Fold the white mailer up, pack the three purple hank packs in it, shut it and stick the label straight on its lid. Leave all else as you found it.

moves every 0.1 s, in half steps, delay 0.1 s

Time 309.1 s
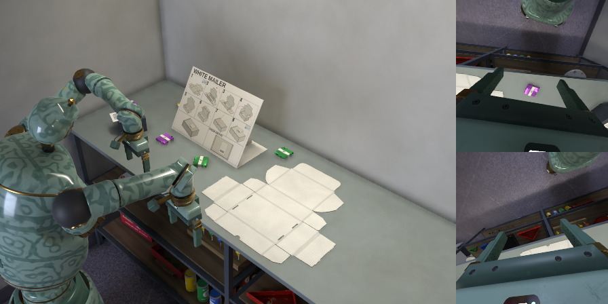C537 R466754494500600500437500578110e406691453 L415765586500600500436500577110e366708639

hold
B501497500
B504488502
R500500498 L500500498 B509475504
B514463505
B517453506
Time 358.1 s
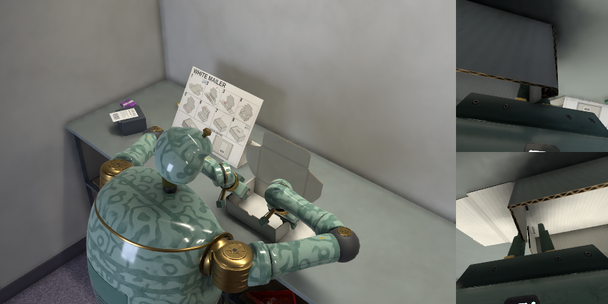C537 R551802548526593528426500568026e573742471 L511802588538583541426500568009e429748604

R500500502
hold
hold
hold
hold
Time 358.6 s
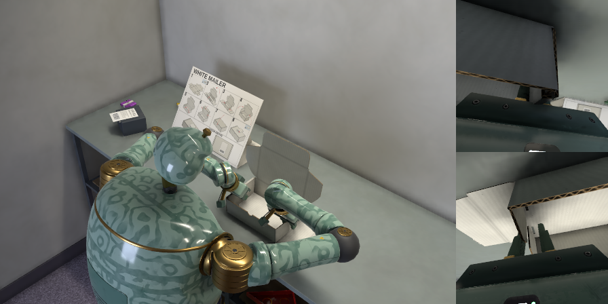C537 R551802548526593528426500568026e573742471 L511803588537584540426500568009e430748604

hold
hold
R500498502
hold
hold
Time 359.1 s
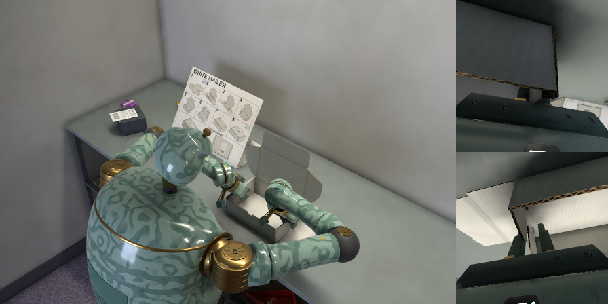C537 R551802548526593528426500568026e573741471 L511803588537584540426500568010e430748604

R500500500 L498522500
hold
hold
R497456494493500507503 L498510500507502495495
R498416484486500514500 L498502500507502495495
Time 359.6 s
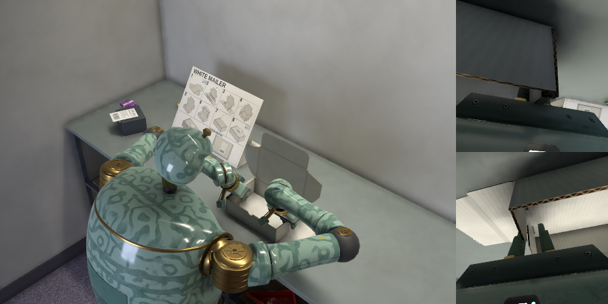C537 R551799548524594526426500568026e573739471 L511803588537584540427500568009e430748604

R510410472486500518500 L498500500507500495495
R527434460493498519489 L498500502
R553466446501496522500
R570492434505494525481
R577508429510494527500
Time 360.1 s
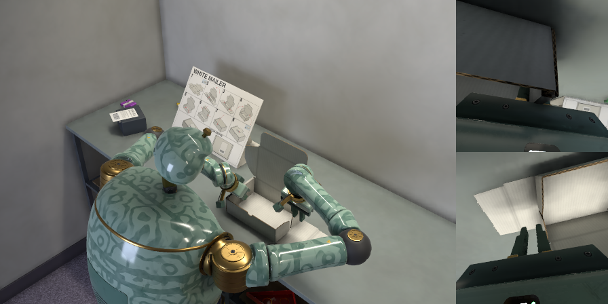C537 R558785538507597523426490566009e576732460 L511802588538583541426500568009e429748604

R575514431514494526500 L500504502502500498509
R574524434518494526500 L498512502499500494500
R570536438522494525491 L498518502497500492500
R556546450519494524500 L496514501497500490500
R538556467517494518500 L496510501497500490500
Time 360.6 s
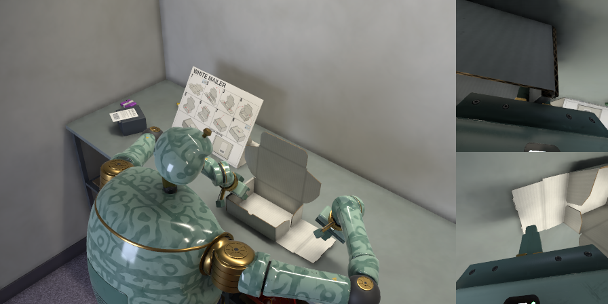C537 R578793519481590539429460557000e575742427 L511802588540583539426505568010e427749605

R517566490510496511500 L496506501496500488500
R499566504 L498504500497500490500
R493542507 L498504500499500492500
R494516503500500500500
L498504500
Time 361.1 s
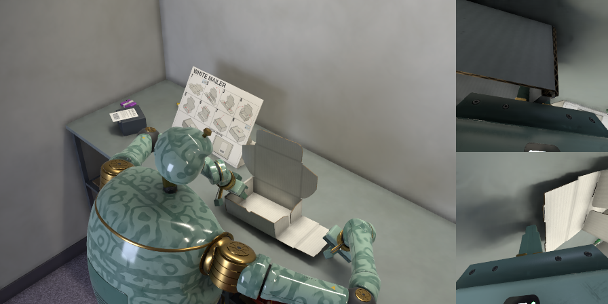C537 R580805518476587543430454554000e574747426 L510802589545582535427511567010e424750605

hold
R498498502
R491490505
R483480508
R481472511
R482466513
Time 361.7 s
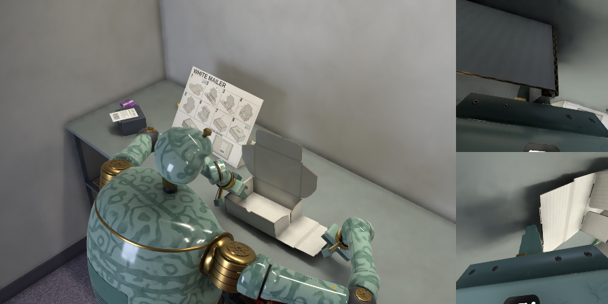C537 R577803519476587543430454554000e574746426 L510802589545582536427511567009e423750605

R478460517
R469454524 L502504500504502499500
R462452533495500493500 L504504497511502505500
R457452538488502485510 L506504497515504510500
R455450540481506476506 L504504497513504506500
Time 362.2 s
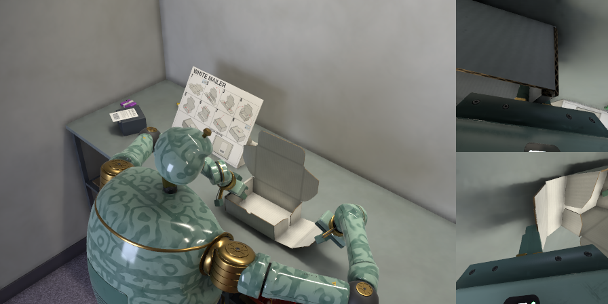C537 R572792524478588542429456555000e575743430 L510802589541583538426506567010e426749605

R455448538474508471504 L502504498506502501500
R453452541469508468500
R449460543469508468520 L502504498
R444476548476506473500
R440488552485504480514
